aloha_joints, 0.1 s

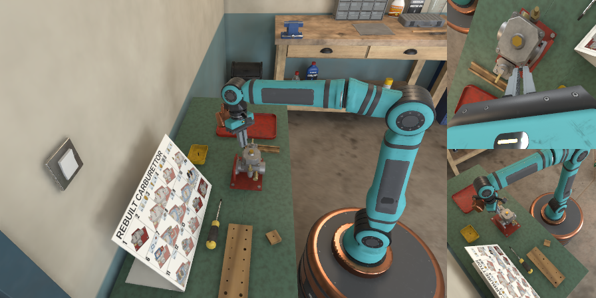R joints -2 2 96 6 92 30, 641 44 138, -18 10 -98, 48 88 0, 8. Camera 338 846 871, 33 -67 -66, -91 -41 -4
[-0.035, 0.041, 1.672, 0.105, 1.608, 0.532, 0.07]

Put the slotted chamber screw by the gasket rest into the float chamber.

[-0.036, 0.041, 1.681, 0.105, 1.598, 0.532, 0.07]
